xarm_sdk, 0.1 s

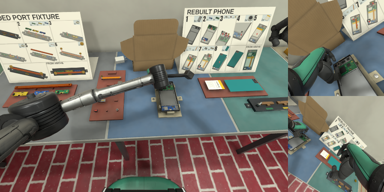R 434 -358 291, -1 0 -100, 98 17 -1, 24, tips 17 20 106, 16 73 108, 6 44 74, -10 40 66, -21 39 59. L 564 -77 30, 15 -8 -99, -99 -2 -14, 11, tips 18 -28 106, 17 -66 108, 7 -43 73, -10 -41 64, -22 -40 58. Base. Head 0 45. Camera 140 0 493, 60 0 -80, 0 -100 0
right.set_servo_cartesian([433.8, -357.6, 290.5, -179.5, -0.2, 100.0])
right.set_gripper_position(209)
right.move_thumb(17.0, 19.8, 106.3)
right.move_index(16.4, 73.4, 107.7)
right.move_middle(6.2, 43.5, 74.2)
right.move_ring(-9.8, 40.1, 65.9)
right.move_little(-21.1, 39.0, 59.3)
left.set_servo_cartesian([564.4, -76.8, 29.7, -171.7, -4.9, -89.7])
left.set_gripper_position(100)
left.move_thumb(17.5, -28.5, 106.3)
left.move_index(17.3, -66.2, 107.9)
left.move_middle(6.6, -43.4, 73.2)
left.move_ring(-9.5, -40.5, 64.4)
left.move_little(-21.9, -40.5, 57.6)
base.move(0.0, 0.0, 0.0)
head.move(0.0, 45.0)

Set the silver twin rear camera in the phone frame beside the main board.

right.move_thumb(17.0, 19.9, 106.3)
right.move_index(16.5, 73.9, 107.7)
right.move_middle(6.2, 43.5, 74.3)
right.move_ring(-9.9, 40.0, 65.6)
right.move_little(-20.8, 39.0, 59.3)
left.set_servo_cartesian([564.5, -76.9, 34.3, -171.7, -4.9, -89.7])
left.set_gripper_position(101)
left.move_thumb(17.5, -28.6, 106.3)
left.move_index(17.4, -65.9, 108.2)
left.move_middle(6.6, -43.5, 73.2)
left.move_ring(-9.5, -40.5, 66.4)
left.move_little(-20.9, -39.5, 59.6)
base.move(0.1, -0.1, 0.0)
head.move(0.0, 44.9)
